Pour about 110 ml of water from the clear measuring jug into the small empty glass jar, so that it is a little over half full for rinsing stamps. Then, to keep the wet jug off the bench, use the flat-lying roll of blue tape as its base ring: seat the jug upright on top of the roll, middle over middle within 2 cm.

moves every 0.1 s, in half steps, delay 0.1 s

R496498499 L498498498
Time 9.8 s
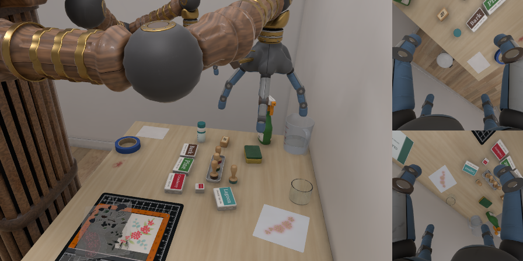C529 R545586439500600500521500598195t500390679i609500679m500609679r391500679e487528352 L495601568500600499479500402195t500610679i610500679m500390679r390500679e414574618

R496494499 L498494498
R498484498e503488506 L498484498e504486499
R498470498e503472506 L496470499e504472499
R496458499e503462506 L496458499e506460501
R495450497e503460506 L495448497e510456502
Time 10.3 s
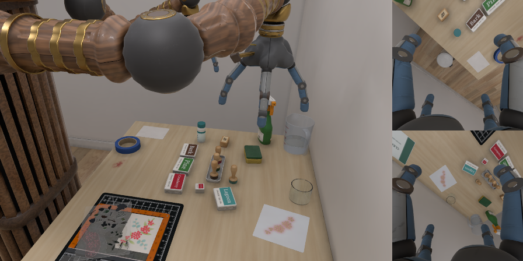C529 R545580439500600500521500598195t500390679i609500679m500609679r391500679e487522352 L495596568500600499479500402195t500610679i610500679m500390679r390500679e414568618

R495452497e503460506 L497452496e508456501
R498458498e503460506 L498458498e506458499
R498460498e503462506 L498460498e504460499
R496456499e503460506 L498456498e506458499
R496454499e503458506 L496454499e506456499
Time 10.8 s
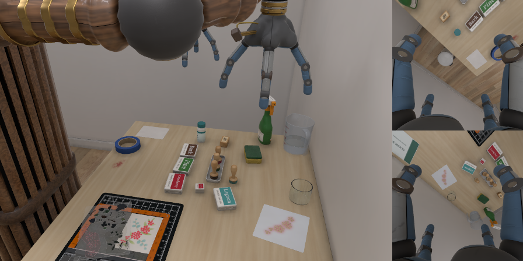C529 R545568439500600500521500598195t500390679i609500679m500609679r391500679e487513352 L495584568500600499479500402195t500610679i610500679m500390679r390500679e414558618

R496456499e503458506 L495456497e504458499
R496456499e503460506 L495456497e506458499
R495456497e503460506 L498456498e506458499
R497456496e503458506 L498456498e506458499
R498462498e503460506 L496462499e504462499
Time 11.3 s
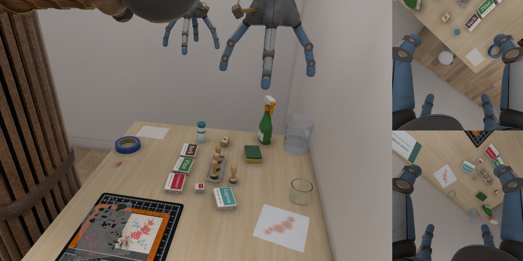C529 R545555439500600500521500598195t500390679i609500679m500609679r391500679e487498352 L495571568500600499479499402195t500610679i610500679m500390679r390500679e414544618

R498474498e503470506 L496472499e502470498
R496488499e503486504 Le502484498
hold
hold
hold
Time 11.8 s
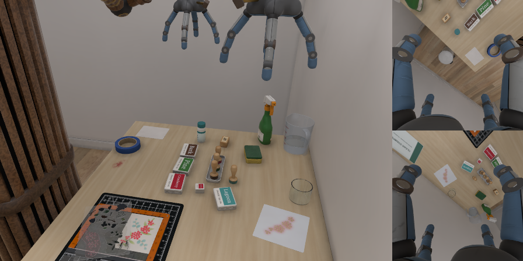C529 R545552439500600500521500598195t500390679i609500679m500609679r391500679e487494352 L495568568500600499479499402195t500610679i610500679m500390679r390500679e413540618

L497496496
hold
hold
L496498499
L498502498500502498500
L498506498
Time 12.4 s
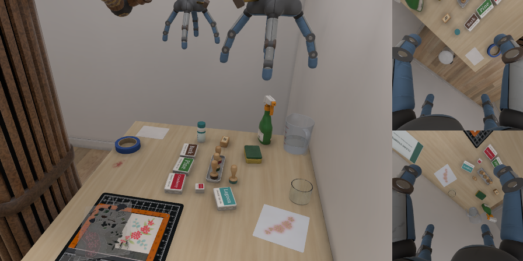C529 R545552439500600500521500598195t500390679i609500679m500609679r391500679e487494352 L495568568500600499479500402195t500610679i610500679m500390679r390500679e413540618

L498508500498504498500e499518492
L498512500498506498500e496526488
L498516498497504496500e494528487
L500516498497504496500e492528489
L500518498495508497500e494532485
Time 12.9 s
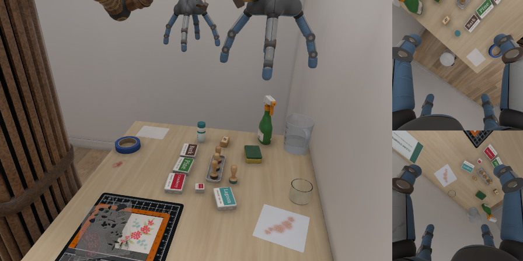C529 R545552439500600500521500598195t500390679i609500679m500609679r391500679e487494352 L495572568503600497475498403195t500610679i610500679m500390679r390500679e411547615

L500522500497508496500e491534483
L500526498497508494500e489538479
L502526498497510492500e488542476
L502528498497510492500e488544474
L501530496497510494500e488546472
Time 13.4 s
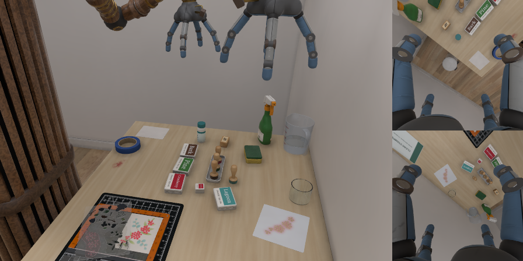C529 R545552439500600500521500598195t500390679i609500679m500609679r391500679e487494352 L497579568507599493466496406195t500610679i610500679m500390679r390500679e406558609

L501530496497510492500e489548465
L503532495497512492500e488550463
L505534493497512492500e488550461
L505534491496512490500e489550457
L505532491498512490500e489552453
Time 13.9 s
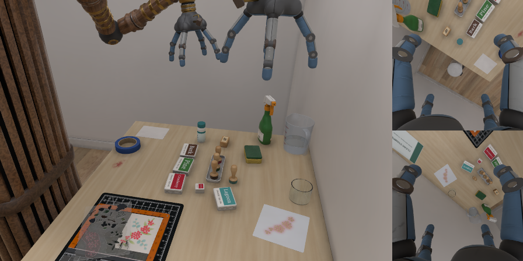C529 R545552439500600500521500598195t500390679i609500679m500609679r391500679e487494352 L498588567512599488457495410195t500610679i610500679m500390679r390500679e402569600

L507532491498512490500e492552449
L508534489500514490500e494552446
L510534486500514488500e495550442
L510530486500514488500e497550440
L512530486502514488500e502548437
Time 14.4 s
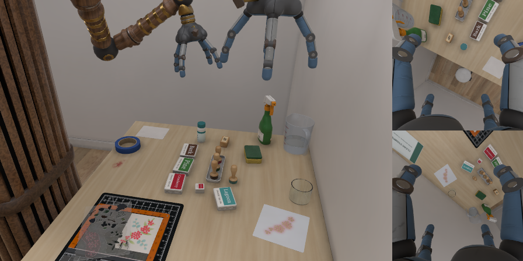C529 R545552439500600500521500598195t500390679i609500679m500609679r391500679e487494352 L502598564520597485445498416195t500610679i610500679m500390679r390500679e399584585

L514528484502512488500e504546437
L514526484502512488500e508542434
L516524483504514489500e512540431
L518522483504514489500e516536431
L518520483504512487500e516534431
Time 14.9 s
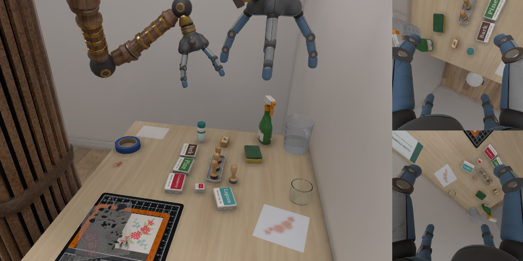C529 R545552439500600500521500598195t500390679i609500679m500609679r391500679e487494353 L508607560530594483433507426195t500610679i610500679m500390679r390500679e400598562

L519516481506512487500e518532430
L520512483506512489500e524528432
L522512482506512489500e526524431
L524510484508512489500e528520431
L522506486508512489500e530518435
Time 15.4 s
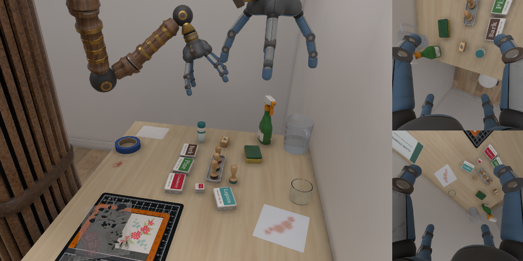C529 R545552439500600500521500598195t500390679i609500679m500609679r391500679e487494353 L515611556538591483426519435195t500610679i610500679m500390679r390500679e405606542

L522502484509512491500e533514436
L522500486509510491500e535512436
L522498488509508491500e535508438
L522496488511508490500e536508442
L522494488511510490500e536504442
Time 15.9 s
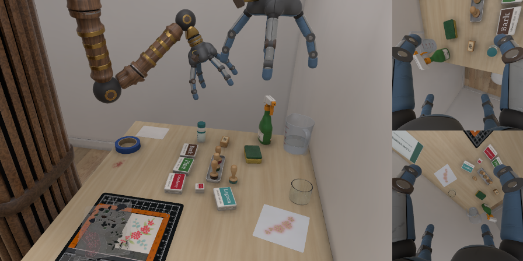C529 R545552439500600500521500598195t500390679i609500679m500609679r391500679e487494353 L522612553545588485422531446195t500610679i610500679m500390679r390500679e414609526

L523494490509510493500
L521492493509508493500
L521490491509506493500
L517488493509506493500e535496454
L517488493507506493500e539494449
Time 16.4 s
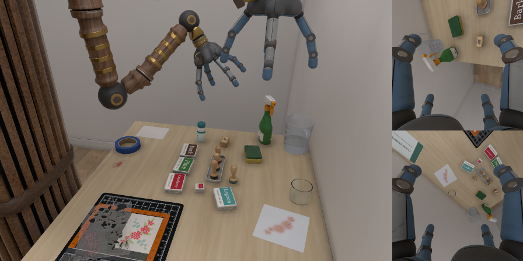C529 R545552439500600500521500598195t500390679i609500679m500609679r391500679e487494353 L530609552551586489420541456195t500610679i610500679m500390679r390500679e422609513

L516488496507506495500e536492458
L514488498508504497500e533492465
L512490498507504495500e529494467
L512490496505504495500e526494472
L510490496506504497500e525492476
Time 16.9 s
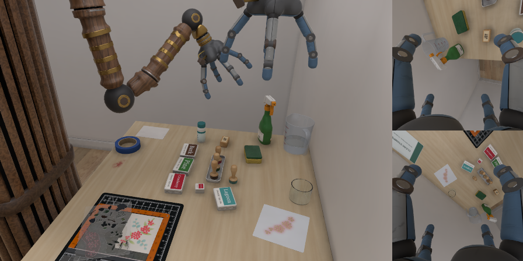C529 R545552439500600500521500598195t500390679i609500679m500609679r391500679e487494353 L535607551554584491420547463195t500610679i610500679m500390679r390500679e430607504

L508490499506502497500e521492481
L504492501504502497500e518494483
L502492500502502498500e516496485
L502494498e512496488
L500496498502500500500e509498493
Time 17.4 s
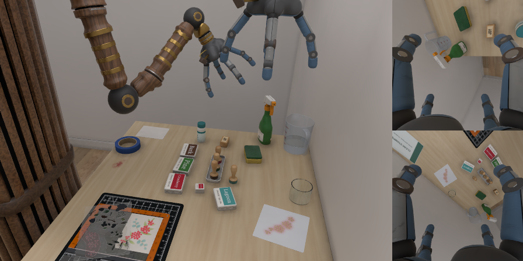C529 R545552439500600500521500598195t500390679i609500679m500609679r391500679e487494353 L537605551555583492420550467195t500610679i610500679m500390679r390500679e434606501

Le505498495
hold
hold
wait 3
L493498497
hold
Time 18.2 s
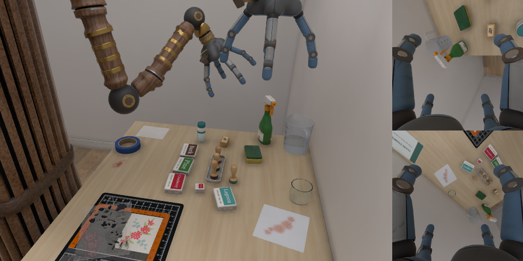C529 R545552439500600500521500598195t500390679i609500679m500609679r391500679e487494353 L538605551555583493420550467195t500610679i610500679m500390679r390500679e433606501

hold
L496498499
hold
R497498496 L497498496t500498500i498500500m500502500r502500500
R495494491 L501498492502502500500t500492500i492500500m500508500r508500500
R493492481 L504500487504504499500t500488500i488500500m500512500r512500500
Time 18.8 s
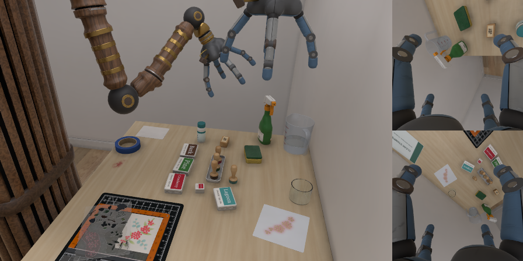C529 R545552438500600500521500598195t500390679i609500679m500609679r391500679e487493352 L538605551555583493420551468193t500607679i606500679m500394679r394500679e433606501

R489488469 L507502481506508499500t500489500i489500500m500511500r511500500
R488484459 L512502472508510501500t500492500i489500500m500511500r511500500
R486480448 L517502463510514500500t500495500i489500500m500511500r511500500
R484476438e477492457 L522502458512516500500t500495500i489500500m500511500r511500500
R481472430e470488448 L527506453514518500500t500494500i489500500m500511500r511500500
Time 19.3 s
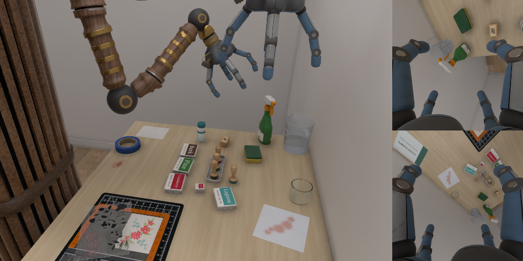C529 R542547426500600500521500598195t500390679i609500679m500609679r391500679e482492342 L542606543554584494417552481161t500592679i588500679m500412679r412500679e432606501

R480470422e465486445 L531508449516520502500t500493500i489500500m500511500r511500500
R479470418 L534510448518522501500t500492500i489500500m500511500r511500500
R479468416e457472444 L536510448518522499500t500492500i489500500m500511500r511500500
R477468417e453452447 L538514448518522499500t500491500i488500500m500512500r512500500
R477466417e454462450 L539514449518524501500t500491500i488500500m500512500r512500500
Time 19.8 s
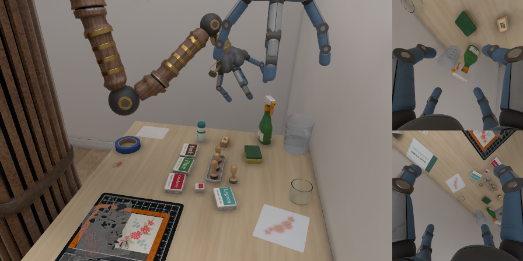C529 R537539403500600500521500598195t500390679i609500679m500609679r391500679e470485325 L553609529552585498415552508132t500580679i571500679m500429679r429500679e435605497

R477466419e454482452 L539516451516524502500t500491500i488500500m500512500r512500500
R479468418e457488458 L541518453516522502500t500491500i495500500m500505500r505500500
R481468418e455484460 L544520455518522501500t500489500i495500500m500505500r505500500
R482468420e448456464 L544520459518522499500t500488500i496500500m500504500r504500500
R480470422e448456467 L545522461518522499500t500499499i496500499m500504499r504500499
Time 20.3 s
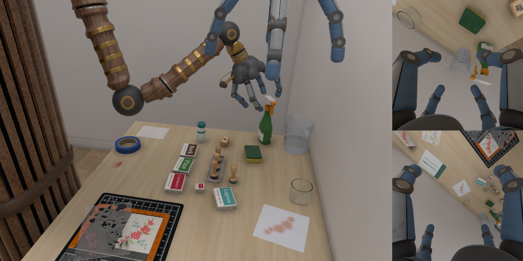C529 R532530380500600500521500598195t500390679i609500679m500609679r391500679e455477312 L566615516550587501419547536104t500564679i560500679m500440679r440500679e441602490

R479468426e455478471 L545522463518524499500t500491498i483500496m500517496r517500496
R480472434e464492475 L545526467518524499500t500495500i499500500m500501500r501500500
R485476444e471494480 L548528468518522499500t500491499i491500499m500509499r509500499
R489480455 L548530470518522501500t500500501i507500502m500493502r493500502
R491484465 L550530472516522502500
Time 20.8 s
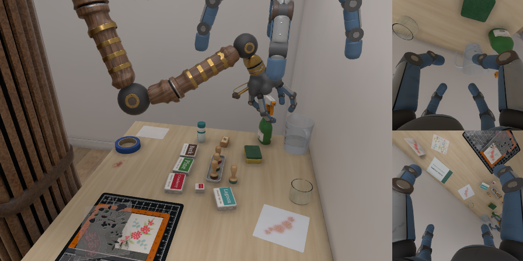C529 R528523362500600500521500598195t500390679i609500679m500609679r391500679e443473304 L579623506550587505429537561087t500556678i551500678m500449678r449500678e448598486

R492488477 L549532476516522500500
R494492487 L550532480518524499500
R495494495 L546534483516522500500
R496496501 L545532487516520500500
L539528490514518500500
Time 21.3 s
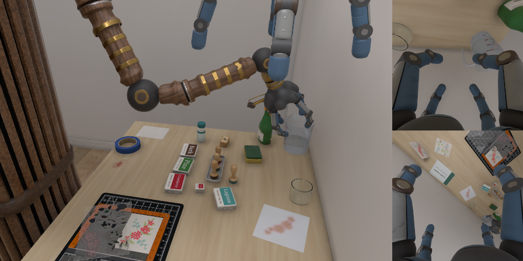C529 R527522357500600500521500598195t500390679i609500679m500609679r391500679e441473303 L594632500550586509444524580095t500558679i557500679m500443679r443500679e457594484

L533524493512516500500
L526522496508512499500e525486492
L520516497506510499500
L514510498506508499500
L509508503504504499500
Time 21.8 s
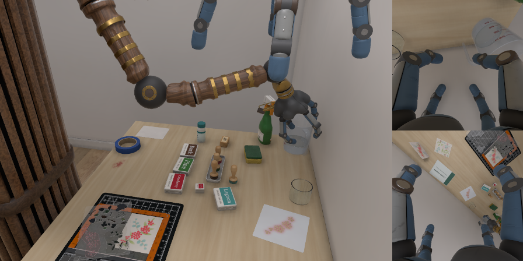C529 R527522357500600500521500598195t500390679i609500679m500609679r391500679e441473303 L602637498551586511454516587095t500558679i557500679m500443679r443500679e462591482

hold
hold
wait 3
R497498505
R495496507 L499500506
hold
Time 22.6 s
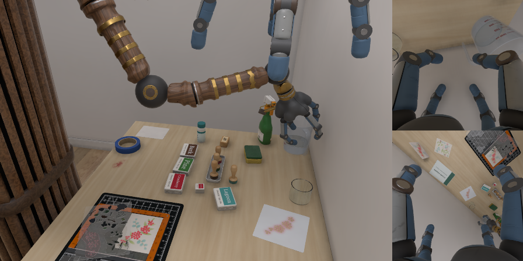C529 R527522358500600500521500598195t500390679i609500679m500609679r391500679e441473303 L602638498551585511455516588095t500558679i557500679m500443679r443500679e462591483

L499498504
hold
hold
L500512500
L502526500
L504540501500502500500
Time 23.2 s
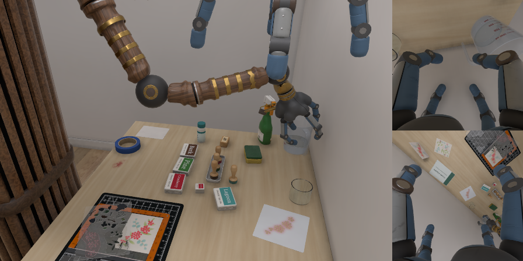C529 R527522358500600500521500598195t500390679i609500679m500609679r391500679e441473303 L603639498551585511455516588095t500558679i557500679m500443679r443500679e463591483

L504548501
L504550501
L504548501
L505544503
L505538507
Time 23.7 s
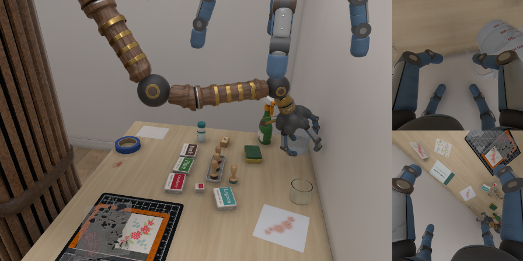C529 R527522358500600500521500598195t500390679i609500679m500609679r391500679e441473303 L605654497551586511455515588095t500558679i557500679m500443679r443500679e464591485

L504528514
L503522520
L503514522
L503508520
L501504518
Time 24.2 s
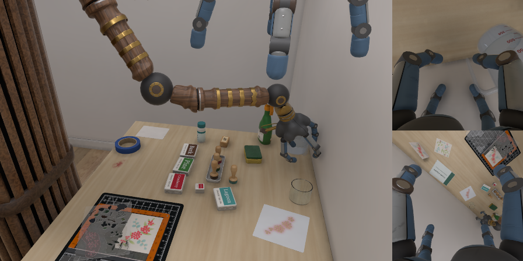C529 R527522358500600500521500598195t500390679i609500679m500609679r391500679e441473303 L606660501551585511455516588095t500558679i557500679m500443679r443500679e466590487

L498502514
L493500509
L488500504e501498494
L482500499
L477498497
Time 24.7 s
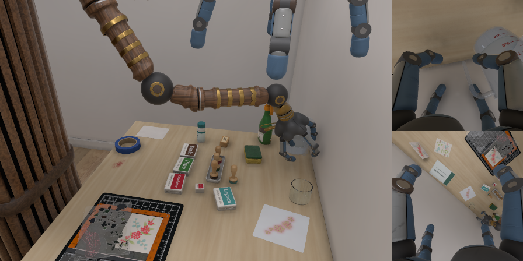C529 R527522358500600500521500598195t500390679i609500679m500609679r391500679e441473303 L605661503551585510456516588095t500558679i557500679m500443679r442500679e465591487

L469498499500498502500
L465496497501496504500
L469496499501494506500
L476496500499492508500
L480496499499490508500
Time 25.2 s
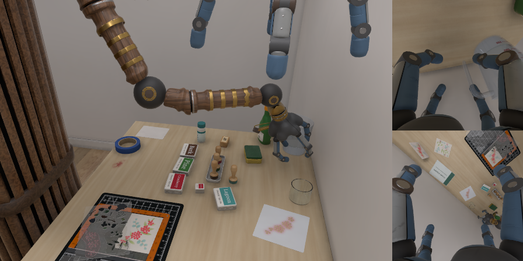C529 R527522358500600500521500598195t500390679i609500679m500609679r391500679e441473303 L598661502548587513452514587095t500558679i557500679m500443679r442499679e460594487

L484496498499488508500r501502499
L484496500499490508500
L484496500497490509500
L486494502499488508500
L486494502499488508500r500501500
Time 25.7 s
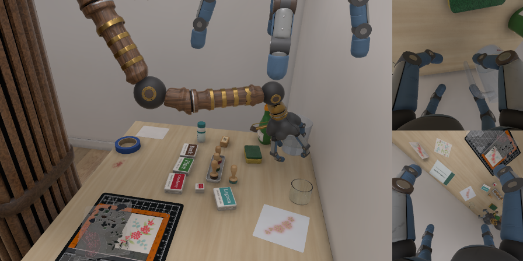C529 R527522358500600500521500598195t500390679i609500679m500609679r391500679e441473303 L593660501539591516443510581095t500558679i557500679m500443679r443500678e461592484

L484496502499490508500
L482496503499490508500
L481496505499490506500r499501501
L481496507501490506500
L483492509501492504500
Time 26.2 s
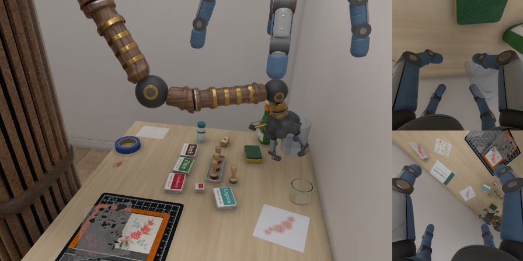C529 R527522358500600500521500598195t500390679i609500679m500609679r391500679e441473303 L589659502532593519435507576095t500558679i557500679m500443679r443500678e462591483

L489486506
L498478500500498502500
L506464497498498502500e524480482
L506448497497494505500
L500438502497490507500r500499500
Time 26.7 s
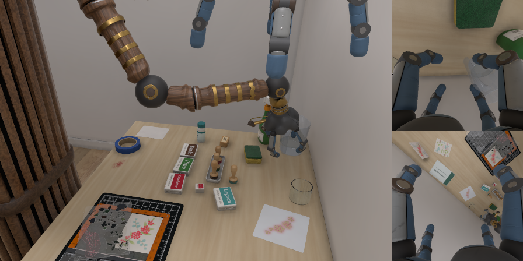C529 R527522358500600500521500598195t500390679i609500679m500609679r391500679e441473303 L588653502528594520432505573095t500558679i557500679m500443679r442501679e464589480

L502434516496486511500
L507436529496484513500
L511456543496486511500
L514480550497490509500
L511492543
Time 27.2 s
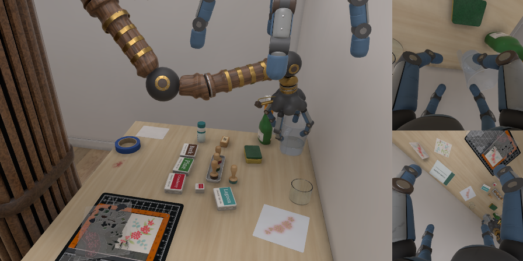C529 R527522358500600500521500598195t500390679i609500679m500609679r391500679e441473303 L590638508517597519423501563095t500558679i557500679m500443679r442500679e476581480

L506496527498498502500
L500498514
L499498504
hold
L498498502
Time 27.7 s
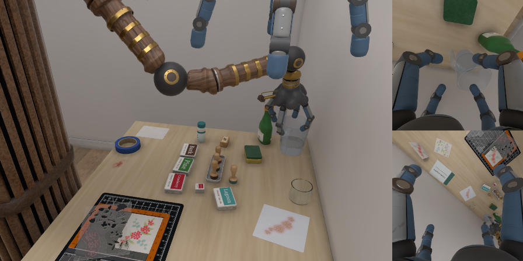C529 R527522358500600500521500598195t500390679i609500679m500609679r391500679e440473303 L591638513515597519422500562095t500558679i557500679m500443679r442500679e478580481

L498500502t500497500i497500500m500503500r503500500
L499512504t500495500i495500500m500505500r506500500
L499524504t500495500i495500500m500505500
L498536502t500495500i495500500m500505500r506500500
L496546501500498500500t500495500i495500500m500505500r506500500e502496502
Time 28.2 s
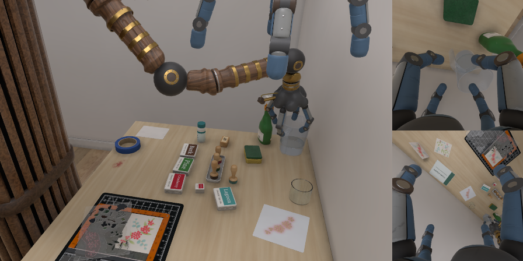C529 R527522358500600500521500598195t500390679i609500679m500609679r391500679e441473303 L592642513515597519422500562086t500553679i553500679m500447679r447500679e478580482

L496550501t500495500i495500500m500505500r506500500
L495546497500500498500t500495500i495500500m500505500r506500500
L494536499t500495500i495500500m500505500r506500500
L494524499t500495500i495500500m500505500r506500500
L494512499t500495500i495500500m500505500r501500500
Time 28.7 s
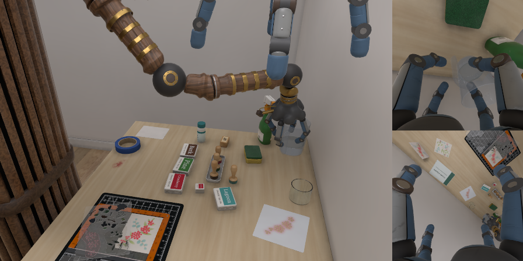C529 R527522358500600500521500598195t500390679i609500679m500609679r391500679e440473303 L591653513515597519421500562072t500546679i546500679m500454679r454500679e477581483

Lt500495500i495500500m500505500r501500499
Lt500495500i495500500m500505500r500500499
Lt500495500i495500500m500505500
Lt500495500i495500500m500505500
Lt500495500i495500500m500505500
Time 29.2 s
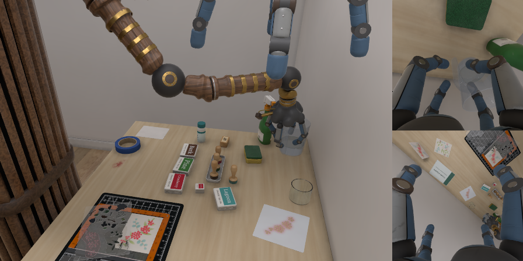C529 R527522358500600500521500598195t500390679i609500679m500609679r391500679e441473303 L591655512515597519421500562055t500537679i538500679m500462679r453500679e476582483

Lt500495500i495500500m500505500
Lt500495500i495500500m500505500
Lt500495500i494500500m500505500
Lt500495500i494500500m500506500
Lt500495500i494500500m500506500
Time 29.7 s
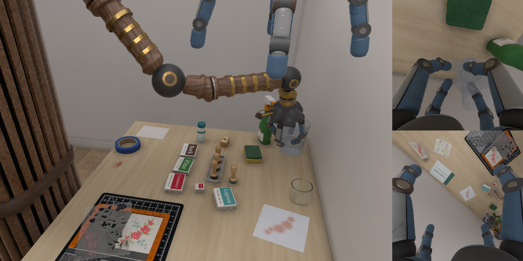C529 R527522358500600500521500598195t500390679i609500679m500609679r391500679e440473303 L591655512515597519421500562040t500529679i530500679m500469679r452500679e476582483

Lt500495500i494500500m500506500
Lt500495500i494500500m500506500
Lt500495500i494500500m500506500
Lt500495500i494500500m500506500
Lt500495500i494500500m500506500
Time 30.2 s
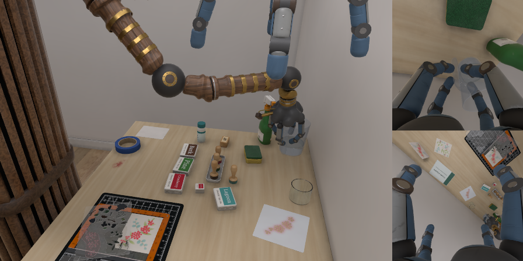C529 R527522358500600500521500598195t500390679i609500679m500609679r391500679e440473303 L591655512515597519421500562024t500521679i522500680m500478679r452500679e476582483

Lt500495499i494500499m500506499
Lt500500499i493500499m500502499
Lt500498499i498500499m500503498
Lt500489494i486500491m500517491r516500494
Lt500481490i476500484m500527484r528500489
